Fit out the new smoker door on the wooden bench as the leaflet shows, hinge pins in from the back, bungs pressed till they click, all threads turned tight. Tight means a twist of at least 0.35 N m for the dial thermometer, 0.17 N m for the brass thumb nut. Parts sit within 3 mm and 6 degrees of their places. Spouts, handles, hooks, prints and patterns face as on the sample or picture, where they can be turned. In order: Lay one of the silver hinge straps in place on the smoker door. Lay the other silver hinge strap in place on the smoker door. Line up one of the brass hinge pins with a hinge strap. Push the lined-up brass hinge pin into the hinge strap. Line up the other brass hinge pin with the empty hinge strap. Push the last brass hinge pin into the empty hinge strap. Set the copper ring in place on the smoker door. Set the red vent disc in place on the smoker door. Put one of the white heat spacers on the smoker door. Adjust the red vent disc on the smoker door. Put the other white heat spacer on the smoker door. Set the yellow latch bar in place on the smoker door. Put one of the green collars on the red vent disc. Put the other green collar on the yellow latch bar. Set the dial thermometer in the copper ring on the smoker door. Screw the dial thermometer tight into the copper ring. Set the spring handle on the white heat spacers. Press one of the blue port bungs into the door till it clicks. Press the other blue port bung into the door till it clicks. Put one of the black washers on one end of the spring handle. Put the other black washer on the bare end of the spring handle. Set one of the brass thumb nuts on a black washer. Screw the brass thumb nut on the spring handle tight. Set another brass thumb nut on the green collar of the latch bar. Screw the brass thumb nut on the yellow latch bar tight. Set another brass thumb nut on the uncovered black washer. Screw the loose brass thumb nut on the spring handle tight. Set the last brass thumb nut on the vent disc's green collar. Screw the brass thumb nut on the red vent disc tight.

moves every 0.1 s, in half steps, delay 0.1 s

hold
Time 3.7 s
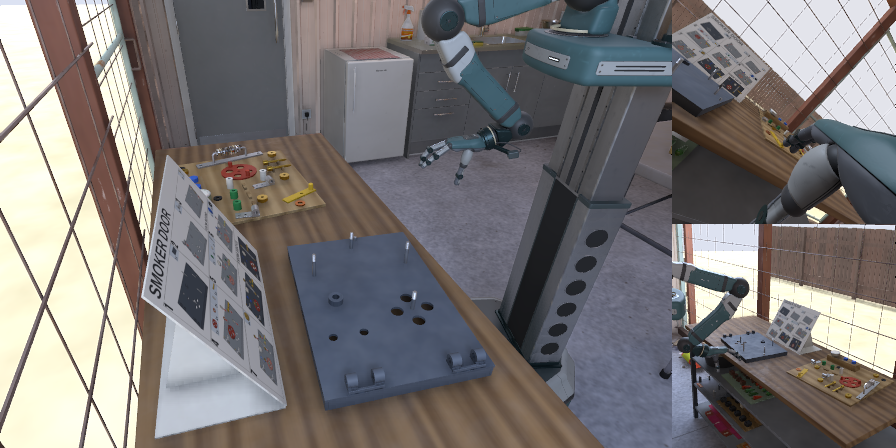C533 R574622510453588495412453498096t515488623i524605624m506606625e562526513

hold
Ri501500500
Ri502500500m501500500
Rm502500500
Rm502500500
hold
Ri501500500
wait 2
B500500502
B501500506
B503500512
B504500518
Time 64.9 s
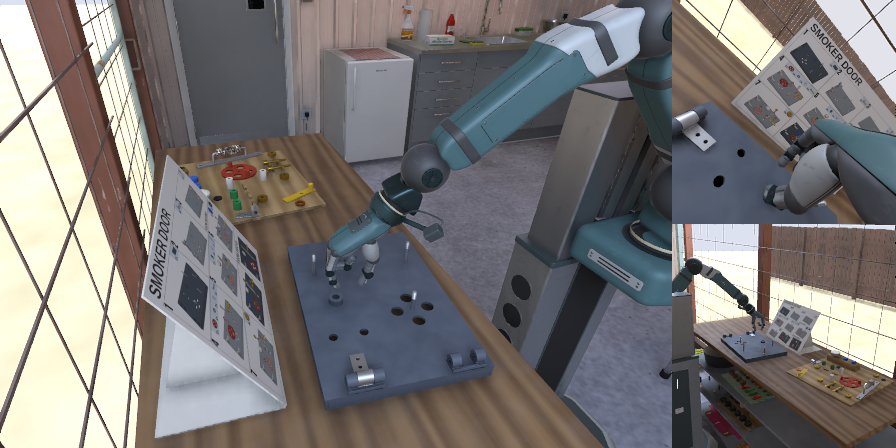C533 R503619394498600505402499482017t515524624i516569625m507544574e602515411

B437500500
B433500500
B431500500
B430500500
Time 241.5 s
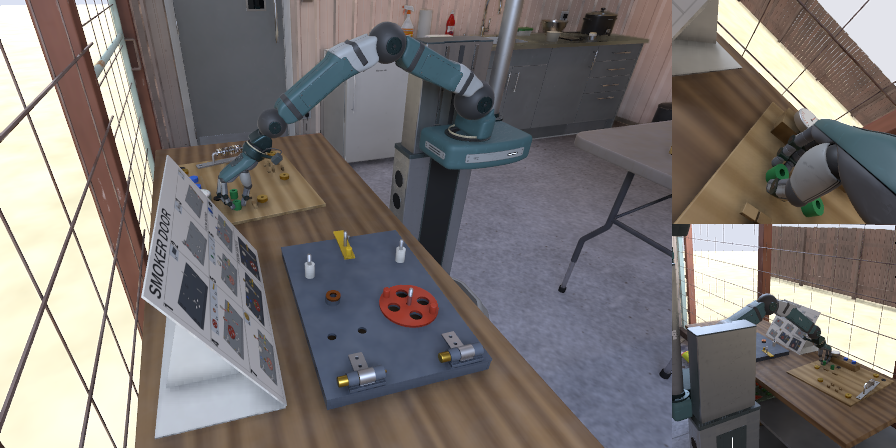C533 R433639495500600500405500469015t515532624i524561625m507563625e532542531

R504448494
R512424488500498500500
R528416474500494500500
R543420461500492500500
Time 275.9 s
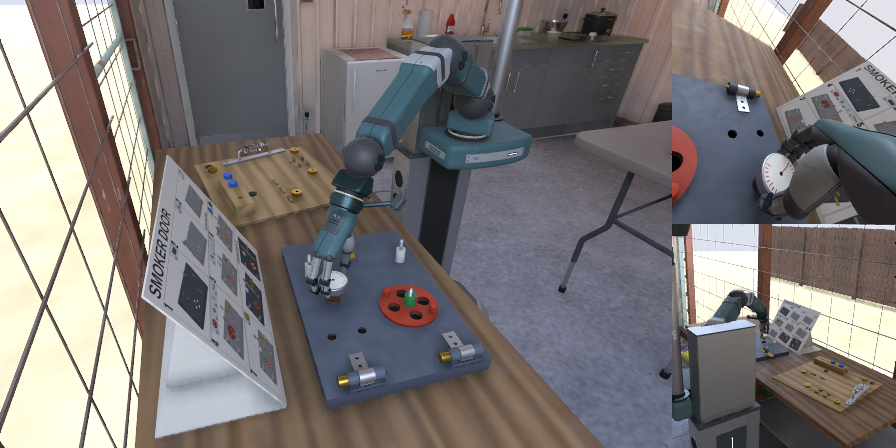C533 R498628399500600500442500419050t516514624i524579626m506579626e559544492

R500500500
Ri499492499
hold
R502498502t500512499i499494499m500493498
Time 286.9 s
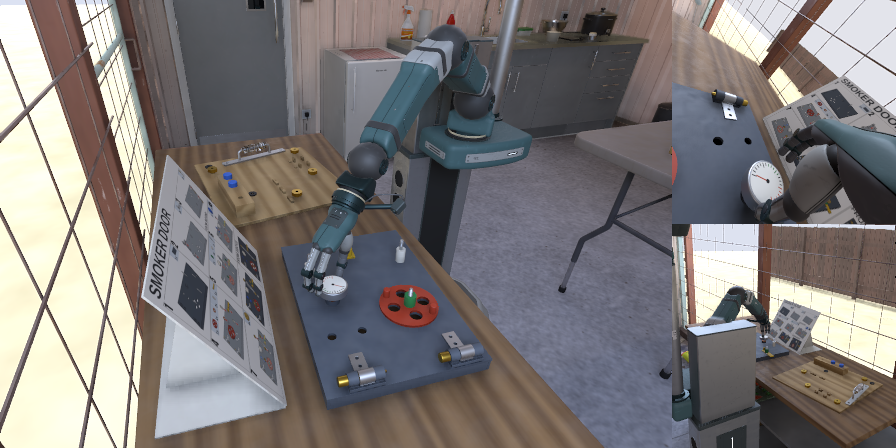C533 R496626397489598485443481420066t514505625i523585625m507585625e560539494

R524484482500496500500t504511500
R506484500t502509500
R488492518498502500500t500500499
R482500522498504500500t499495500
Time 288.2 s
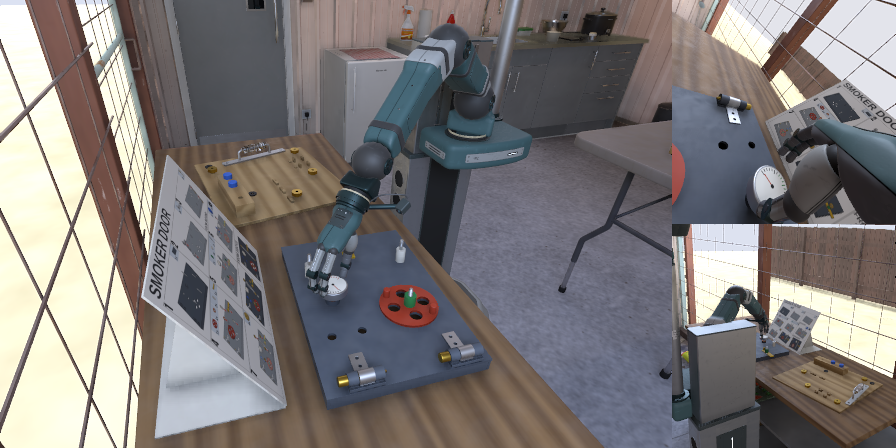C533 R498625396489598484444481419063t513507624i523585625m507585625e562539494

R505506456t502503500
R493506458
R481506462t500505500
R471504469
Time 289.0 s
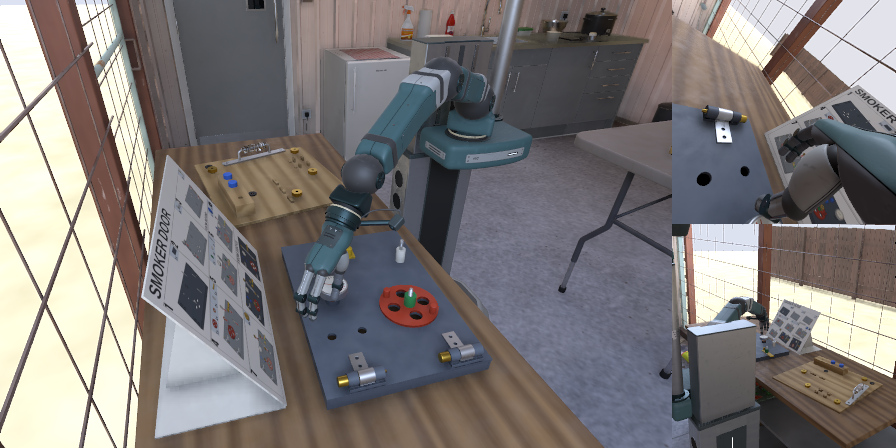C533 R492626383489598484445481419059t517511624i523585625m507585625e558556487

R470498525t497498500
R476488522500504502500t499497500
R486480514t500496500
R518482522
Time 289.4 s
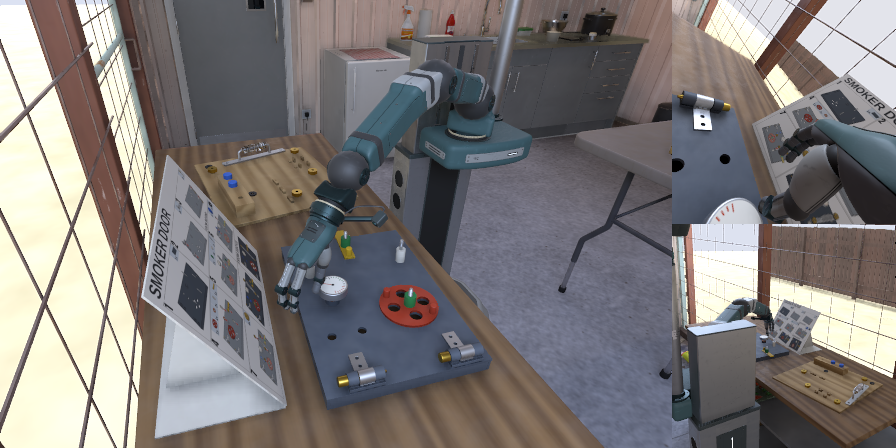C533 R485625387489598485442481421059t514511624i523585625m507585625e555556489

R549490539500498500500t501499500
R563496547500496500500
R559502543
R536504525
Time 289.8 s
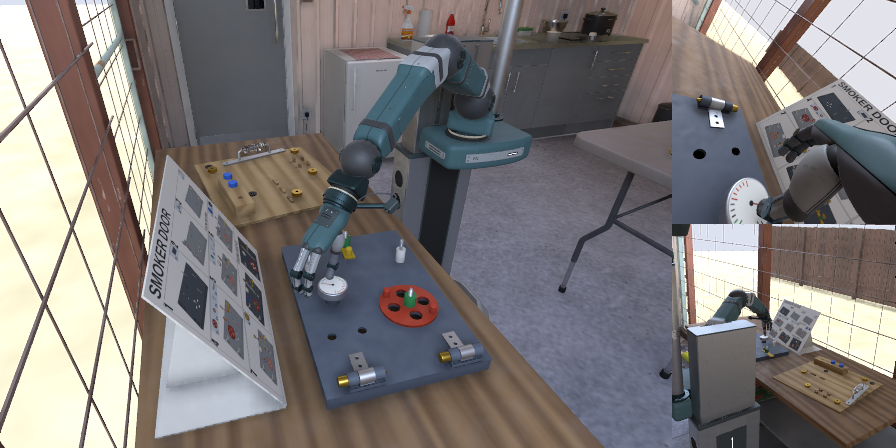C533 R493623394488598484443480420061t515509624i523585625m507585625e560542493

R514502506
R502502500
hold
R500500500502498500500
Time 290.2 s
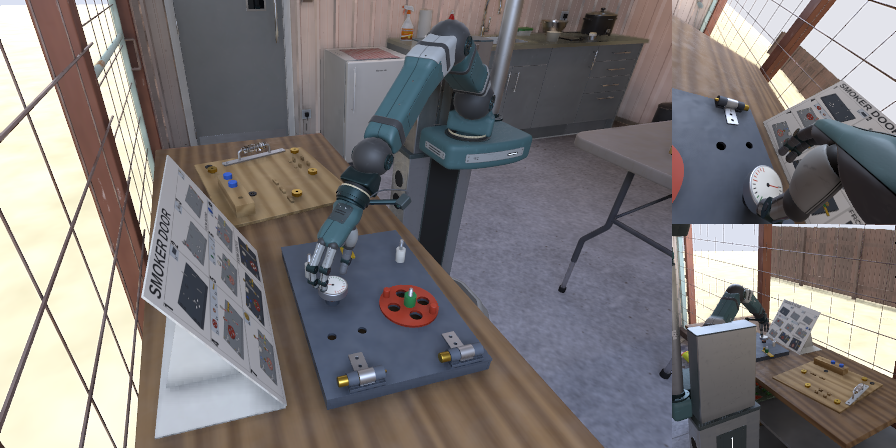C533 R498623398489598484443481420061t515509624i523585625m507585625e562537495

R502500498506494504500
R502500498512486508500
R504502498520476514500
R506502498528468518500
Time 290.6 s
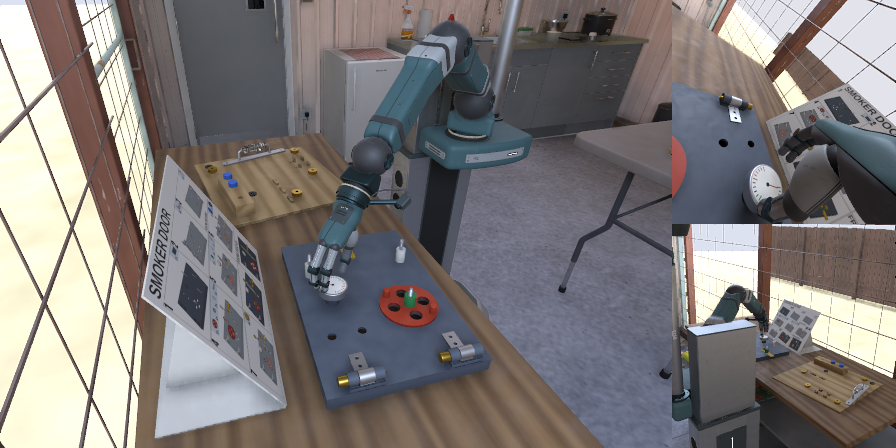C533 R498623398485598490450484415061t515509624i523585625m507585625e562538494

R506504500530464519500
R506508500526466518500
R506516500518476512500
R504522498510486506500
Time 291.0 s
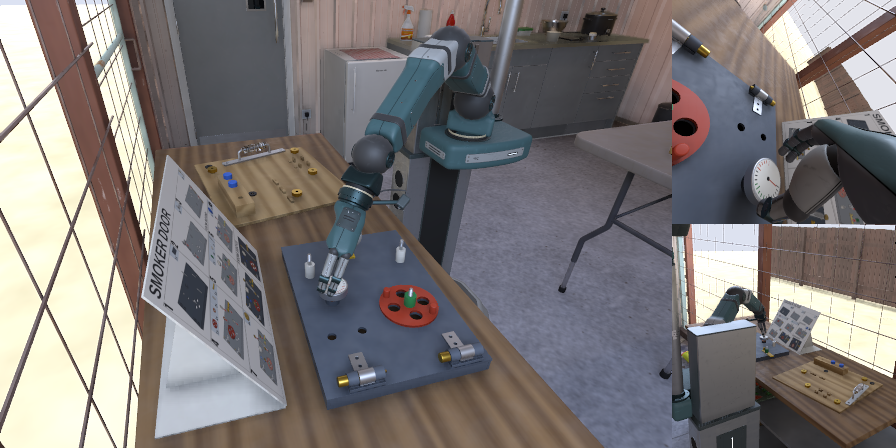C533 R498625398472596504475497403061t515509624i523585625m507585625e562541492

R502524498504492504500
R500522500
R500514502500500500500
hold
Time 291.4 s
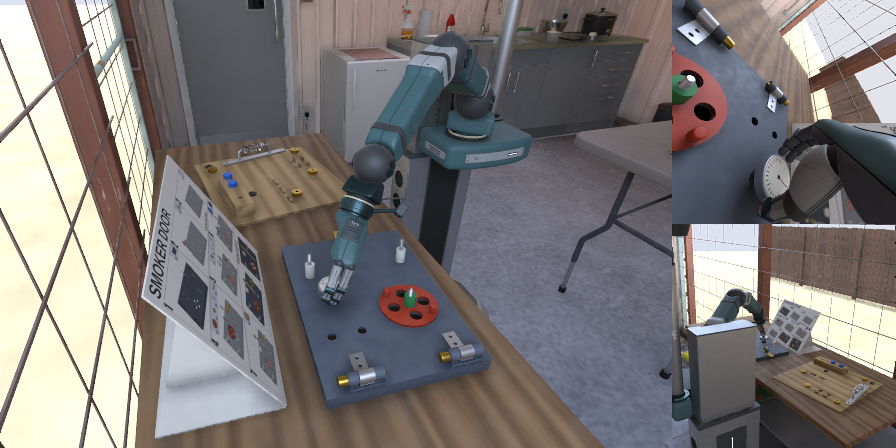C533 R499630398470595506480500402061t515509624i523585625m507585625e561543491

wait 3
Rt500499500i500501500m500501500
hold
Rt501506500i500494500m500495500
Rt501506500m500495500
Rm500495500
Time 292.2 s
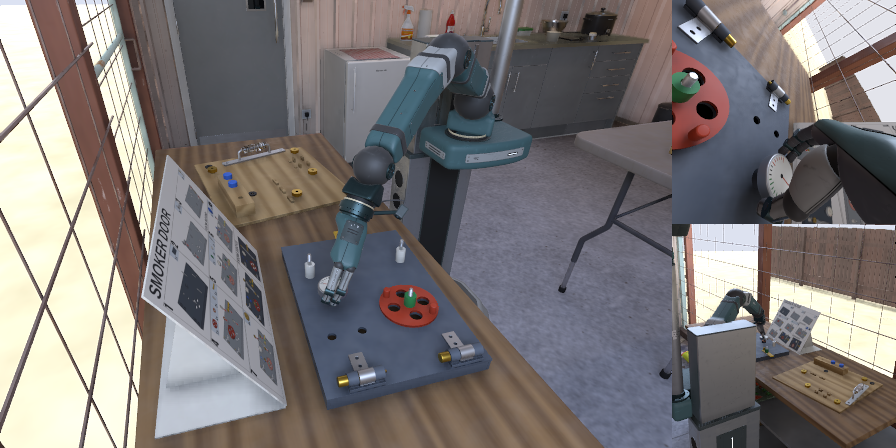C533 R499630398470595506480500402057t515511624i523582625m506583625e561543491

Rt500499500i500495500m500495500
Rt500499500i501500500m500495500
Rt500505500i500498500m500498500
Rt501520497i499493499m500493498
Rt502531494i499486498m499488496
Rt503533493i499484498m499485496
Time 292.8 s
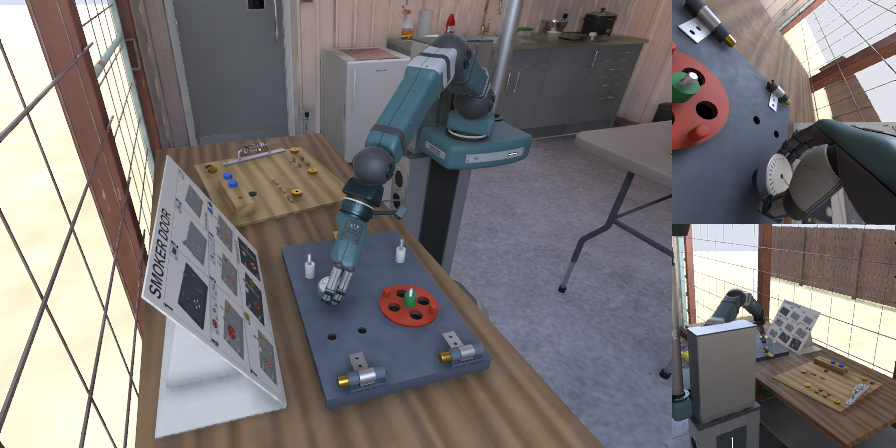C533 R499630398470595506480500402050t515514624i524579625m506579625e561543491

Rt503534491i499482497m500483495
hold
Ri498483497
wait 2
R500500498500502498500
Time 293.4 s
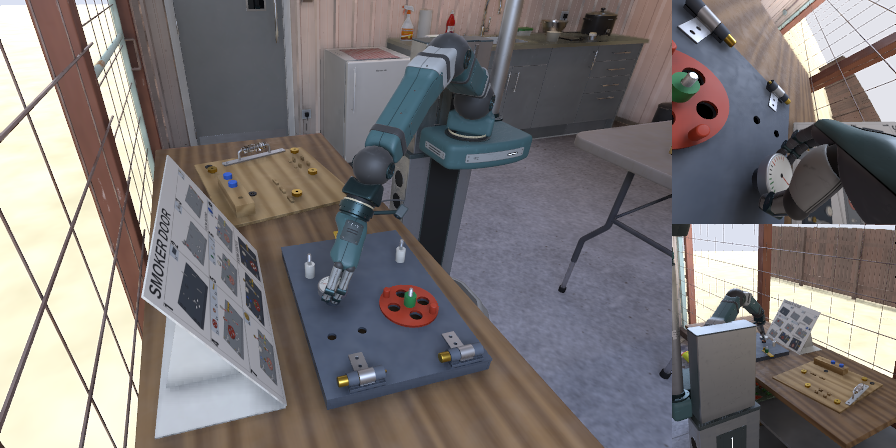C533 R499630398470595506480500402049t515514624i524578625m507579625e561543491

R498498498496518486500
R494498500492534474500
R494498500489542470500
R494498500487544470500
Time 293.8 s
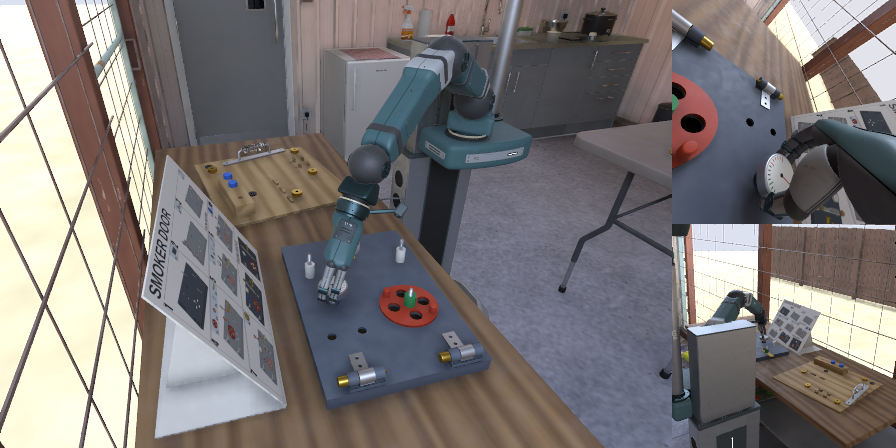C533 R498630398484599506463500407049t514514624i524578625m507578625e561544491

R494500502484544474500
R494500504482542476500
R496500504480542476500
R498500504478542476500
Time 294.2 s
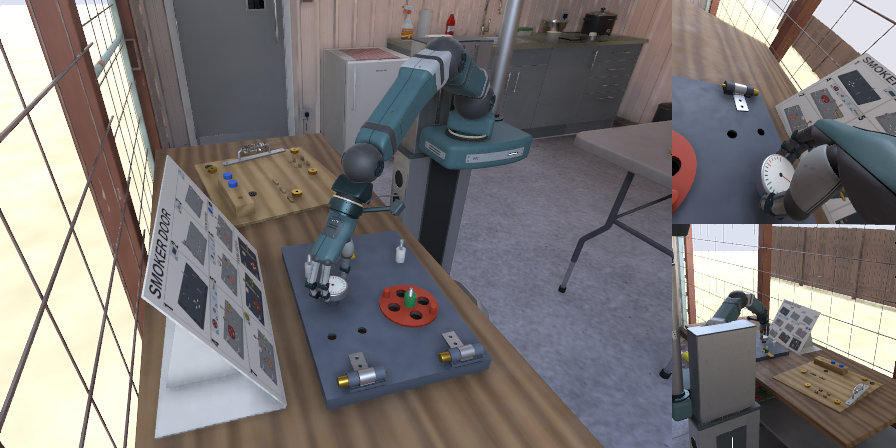C533 R498630398507600493432500427049t513514624i524577625m507578624e559545492

R498502506476542478500
R498502506474540480500t507534492m499484497
R500502504482526488500
hold
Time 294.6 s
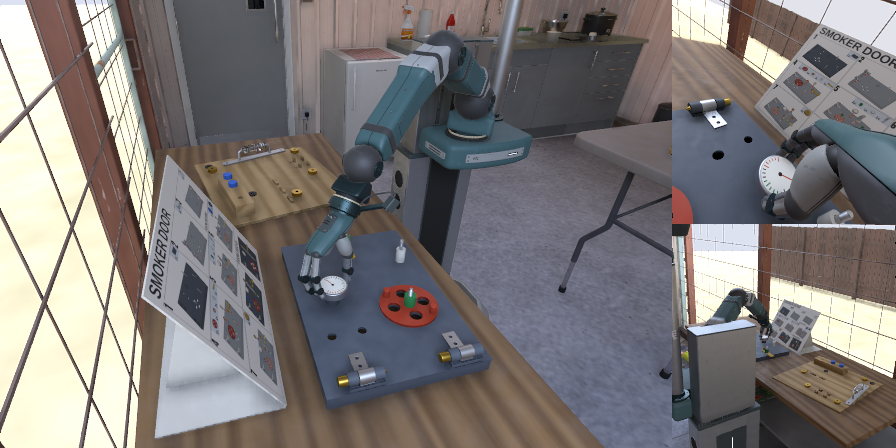C533 R498630398516595474415500447048t512515624i525577625m507579625e559542494

hold
Rt506526495i498487498m499487498
Rt502509499i499496499m500495499
Rt500499500i500501500m500501500
Rt500497500i500503500m500503500
Rt500495500i500505500m500505500
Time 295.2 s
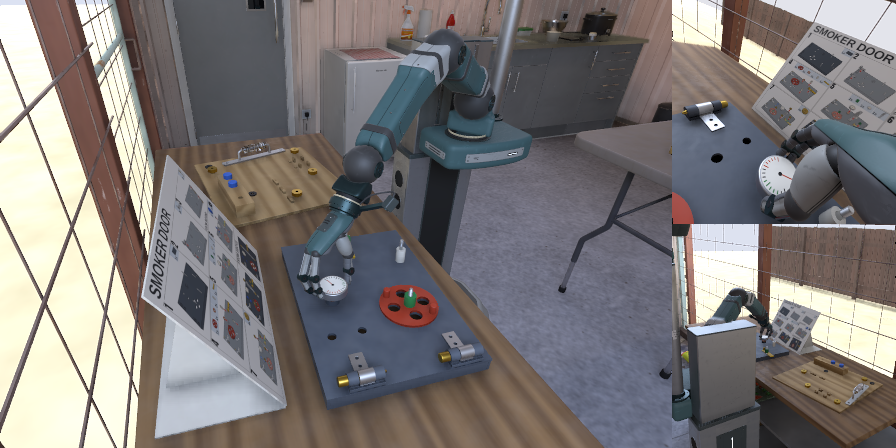C533 R498630398516595474415500447053t512512624i525579626m506581625e559541494

Rt502491500i499509500m500509500
Rt502494500i499506500m500507500
Rt502498500i499503500m500501501
Rt501501500i500499500
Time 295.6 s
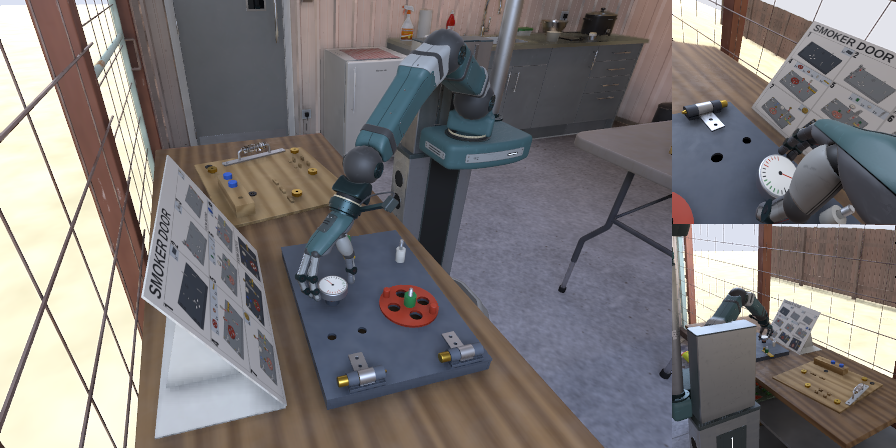C533 R498630398516595474415500448067t514506624i524587626m506589625e559541494

Rt501502500i500499500
Rm500499500
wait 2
R500498498512478514500
R502498496526454528500
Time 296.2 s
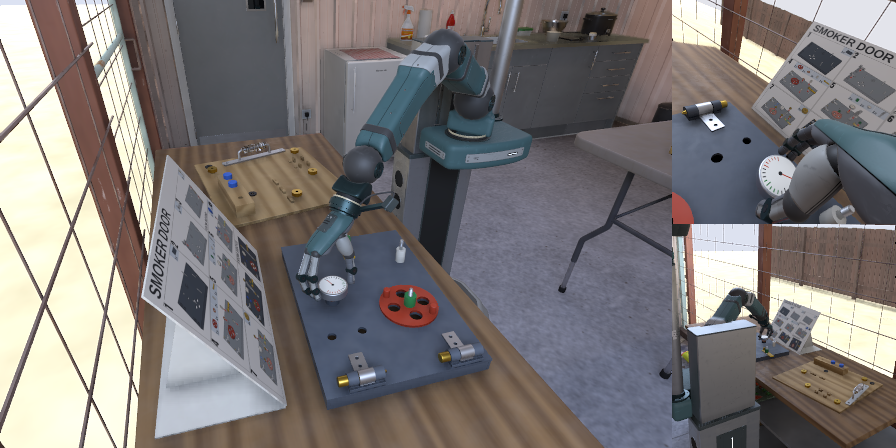C533 R498630399515596475416499446064t515507624i524586626m506586626e559542494

R504500494529446533500
R506500494527446532500
R508500494527444532500
R508500494525448530500t500506500i500496500m500495500
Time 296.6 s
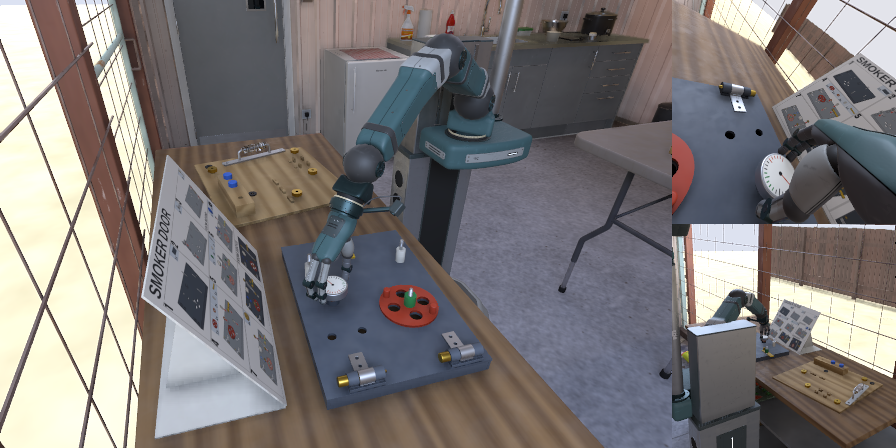C533 R498630398499600496441496419064t515507624i524586626m506586626e560544492

R504500498516468518500
Ri500495500m500495500
R500500500t500505500i500495500m500495500
R500500498500500500500t500499500i500495500m500495500
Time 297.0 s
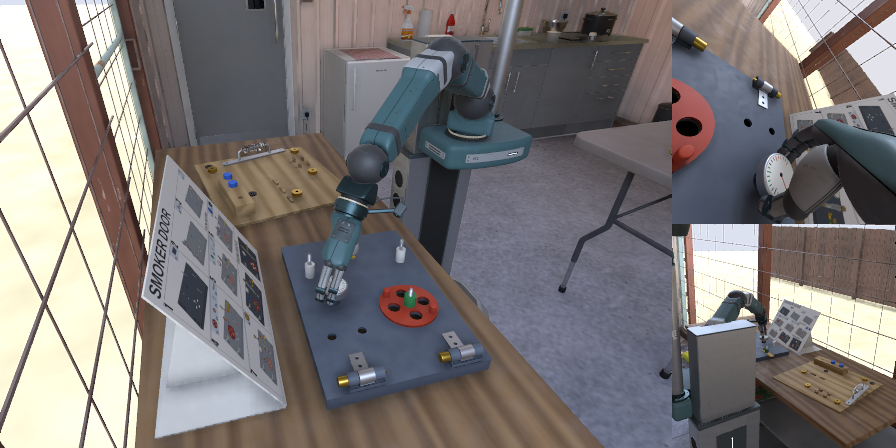C533 R498630398484598507464500407054t515512624i524581626m506581626e560545491

Ri500499500m500499500
Rt501512499i499495499m500495498
Rt502526496i499490498m500490497
Rt503535492i499485498m500485496
Ri499485498
Rt503534491i498483497m499483495
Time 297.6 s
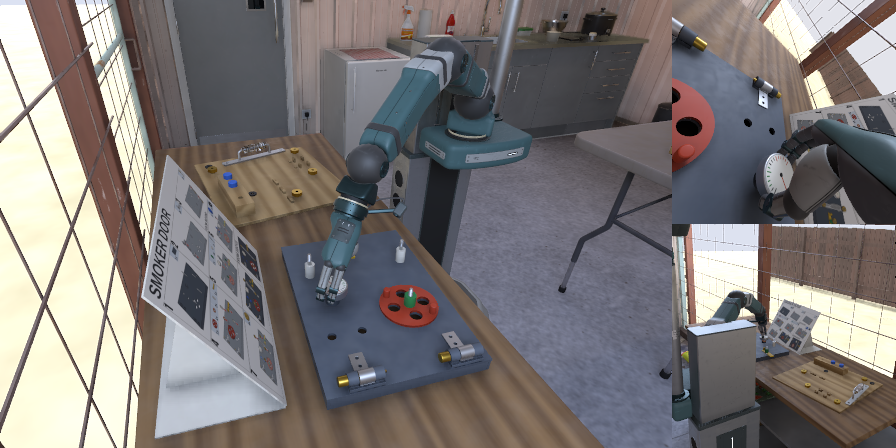C533 R498630398484598507464500407049t515514624i524578625m506578625e560545491

Rm499483496
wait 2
R500500500498504498500
R496500500494518488500
R494500502488534478500
R494500504484542474500
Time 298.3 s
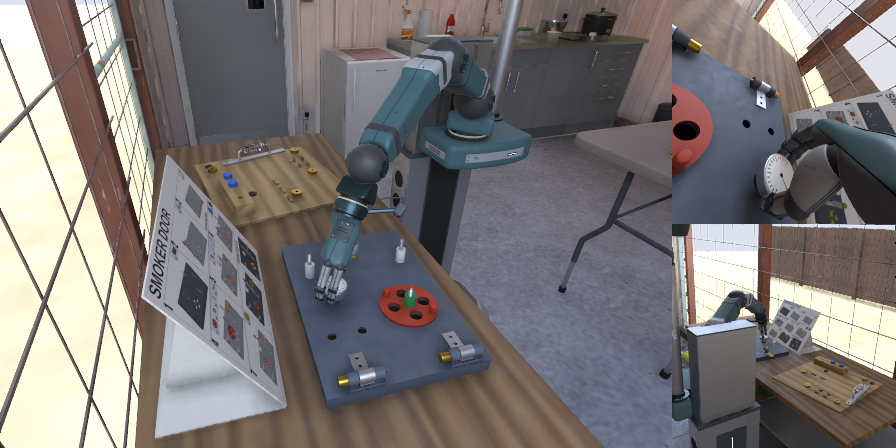C533 R498630398490599505455500411049t512514624i524577625m506578625e560545491

R492500504482542476500
R492500506480542476500t510534492i498485497
R492500508480540478500
R494502506488526486500t513534492
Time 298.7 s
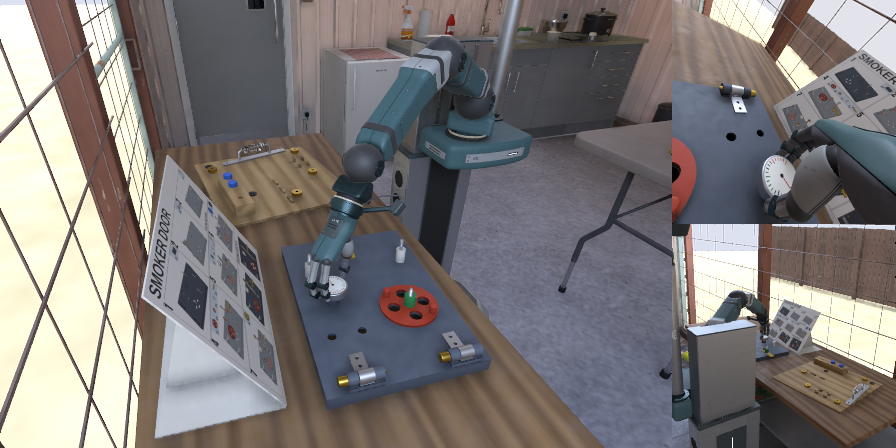C533 R498630398506600493433499426048t508514624i525577625m507579625e559544492

Rt515534492m499482495
hold
Rt517534492
Rt513526495i497489498m499486497
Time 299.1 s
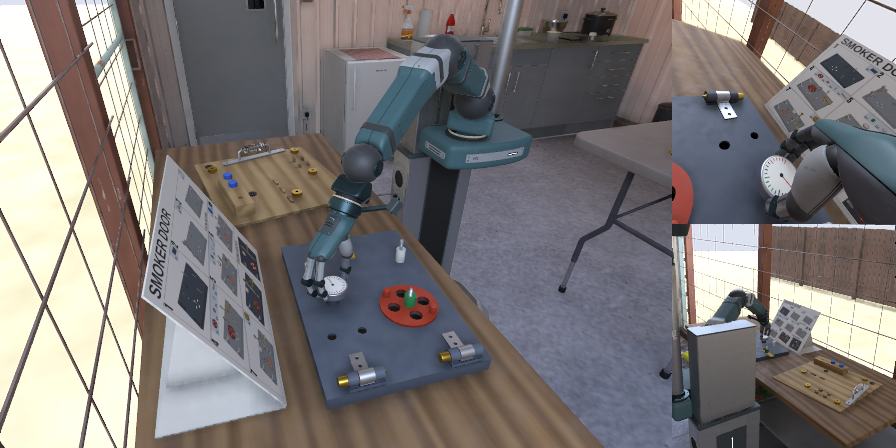C533 R498630398511599488426500433048t507515624i525577625m507579625e559544492

R496500504498504498500t504509499i499496499m500495499
Rt499499500i500501500m500501500
Rt499497500i500503500m500503500
Rt500495500i500505500m500504500
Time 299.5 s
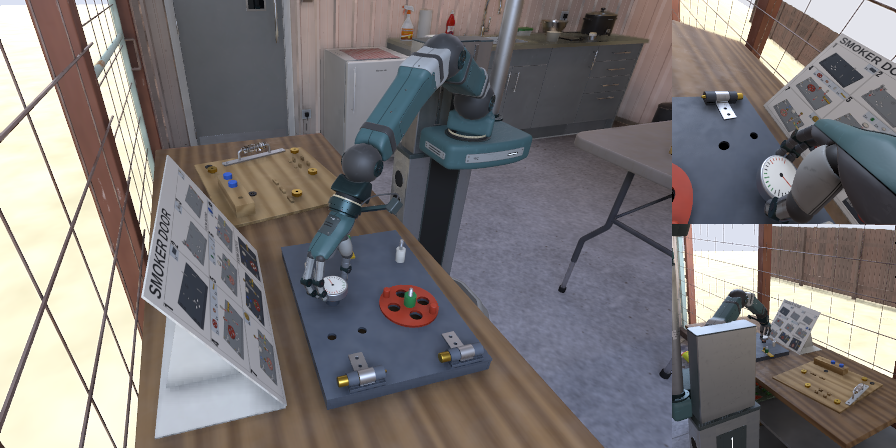C533 R498630398511598487425500434053t507512623i526579625m507581625e559544492

Rt505491500i499509500m499509500
Rt506494501i499507500m499506500
R500500500t506498501i499503500m499501500
Rt504502501m500498500
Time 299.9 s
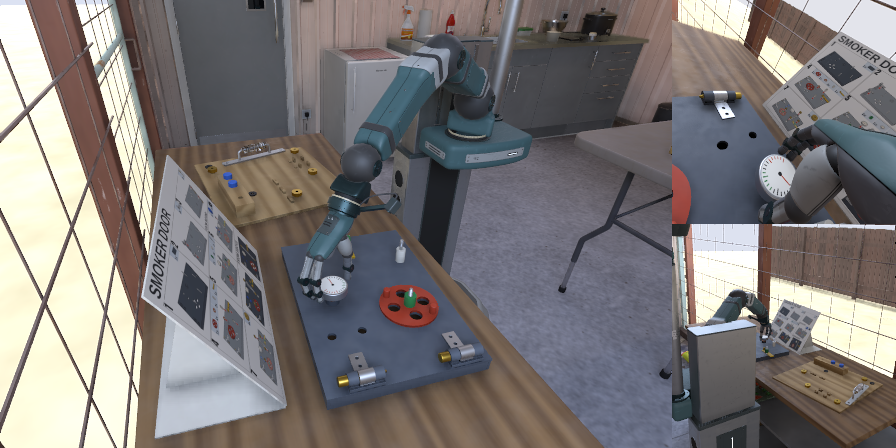C533 R498630398511598487424500435067t512505624i524587625m506588625e559544493

hold
hold
hold
R502498498512476514500t501500500
R504498496522452528500
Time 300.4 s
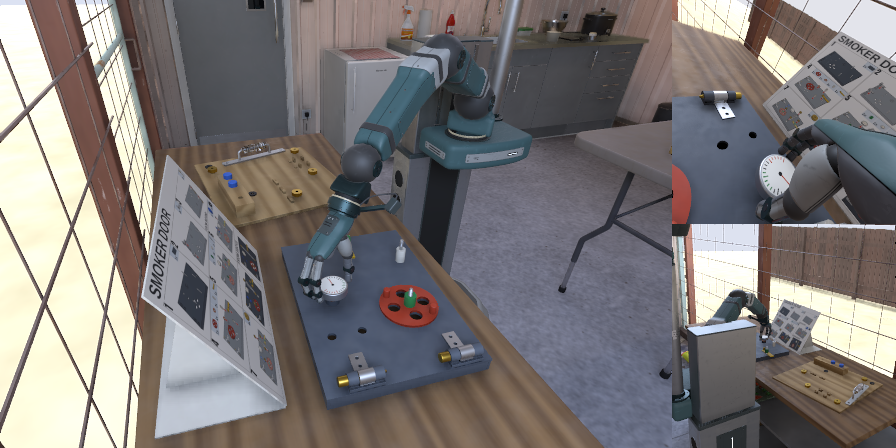C533 R498630398511598487424500435064t514507625i524586625m507586625e559544493

R506500494523446532500
R508502496521450530500t500503500i499495500m500495500
R504502498514468518500
Rt500503500i500495500m500495500
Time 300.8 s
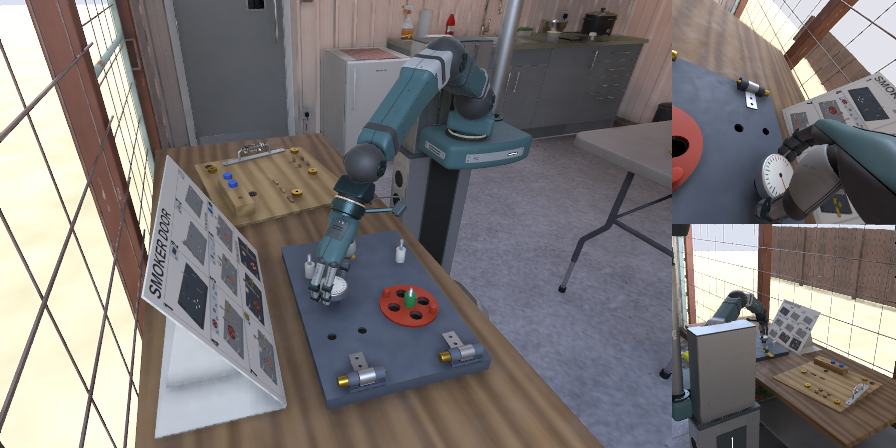C533 R498630398491599504454499411062t515508625i524585625m507585625e560545491

R500500500t500503500i500495500m500495500
R500498500500500500500t500503500i500495500m500495500
Rt500503500i500495500m500498500
Rt500505499i500497499m500497499
Rt501518498i499492499m500491498
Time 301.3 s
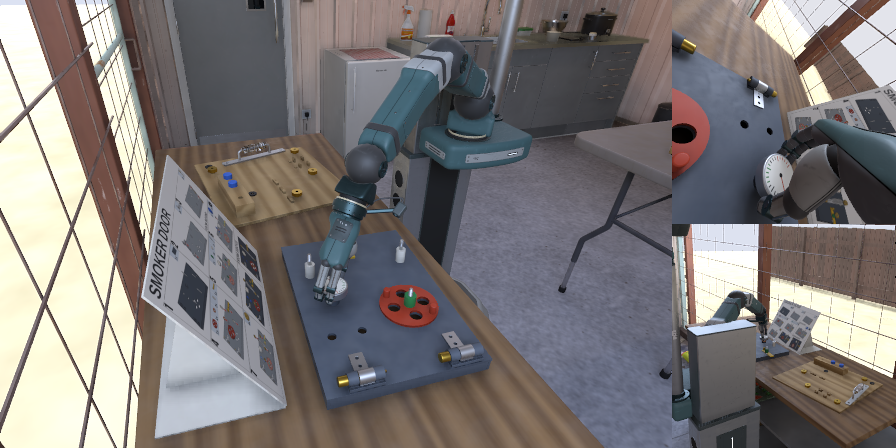C533 R498630398488599505459500409051t515512624i524579625m507579625e560545491

Rt502530494i499486498m499486496
Rt502532493i498484498m499484496
Rt502534492i498482497m499482495
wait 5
R500500500500502498500
R498500502496514492500
R496500502490526484500
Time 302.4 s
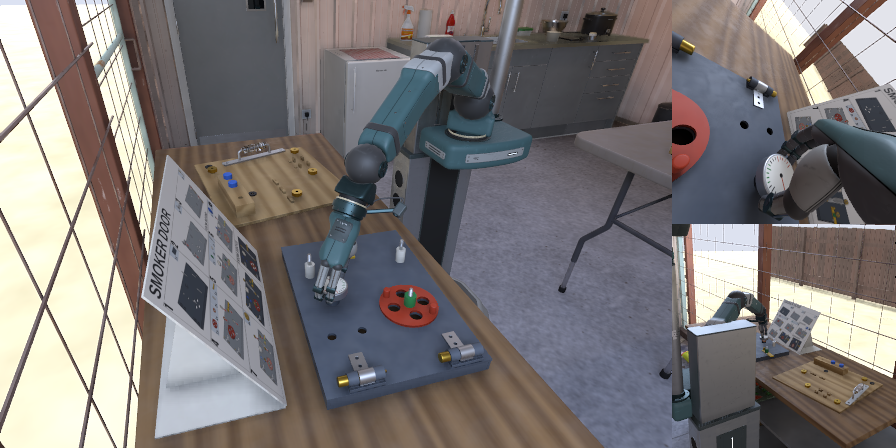C533 R498630398489599505457500410049t514513625i524577625m506578625e560546491

R496500504488532480500
R494500506486534480500t507534492
R494500506486534482500
R494500508486530484500t514534492m499481495
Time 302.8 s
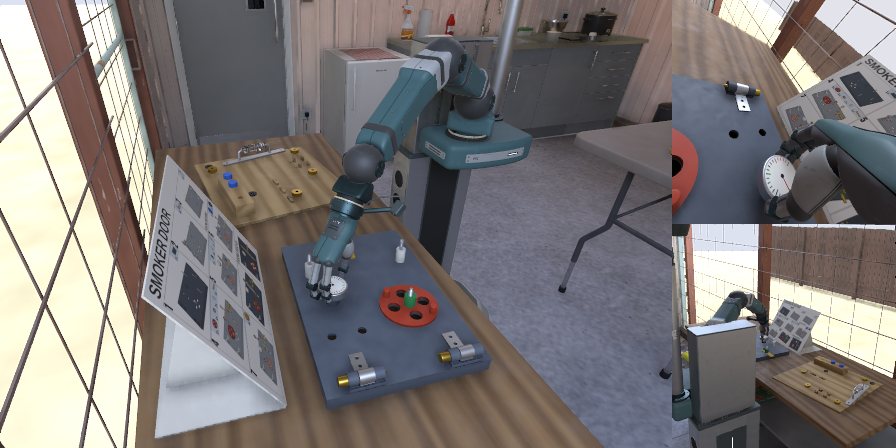C533 R498630398504600497437500422048t506514624i525576626m506578625e559545491

R494500506490520490500
R494500506t519533492
R496500506500504498500
Rt521534492i497484496m499480494
hold
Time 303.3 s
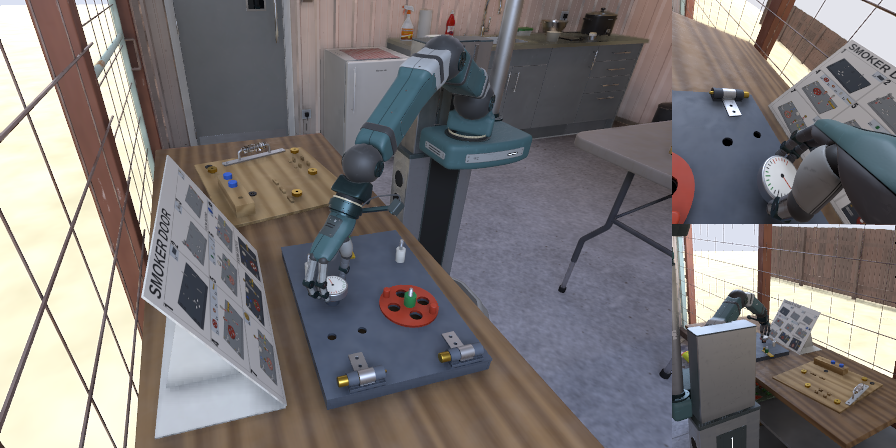C533 R498630398509599491429500429047t505515623i525576626m507579625e559544492

Rt516526495i497488497m499485496
Rt505509499i499496499m499495499
Rt499499500i500501500m500501500
Rt499497500i500503500m500503500
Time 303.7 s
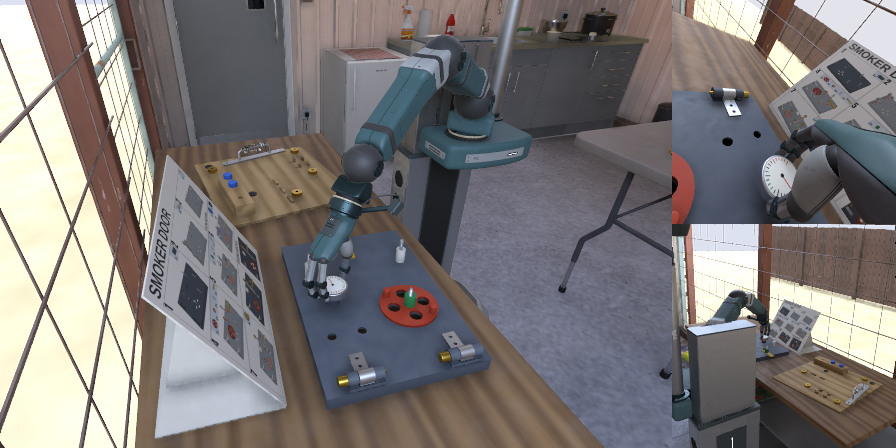C533 R498630398509599491429500429050t505514623i526577625m507580625e559544492

Rt499495500i500505500m500504500
R496500504t505491500i499510500m500509500
Rt508494501i498509500m500506500
Rt508498501i499504500m500501500
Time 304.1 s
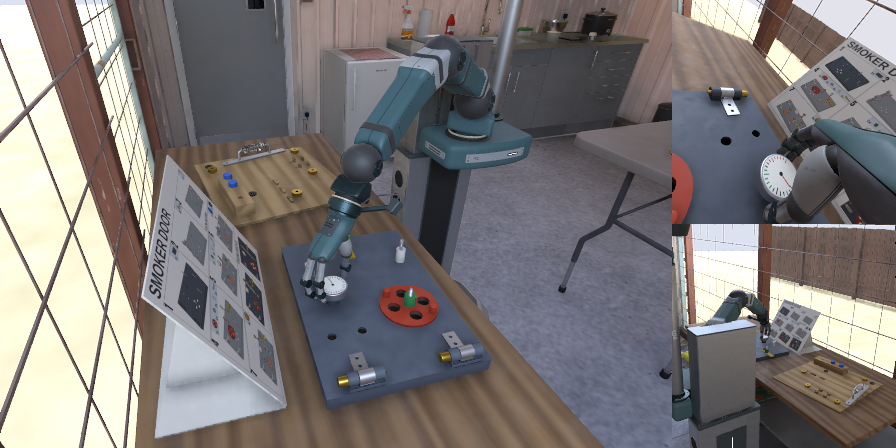C533 R498630398509599491428500430064t507507624i525585626m507587626e559544492

Rt505501501i499500500
Rt503502500
Ri500499500
hold
Rt501500500
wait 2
R500482500
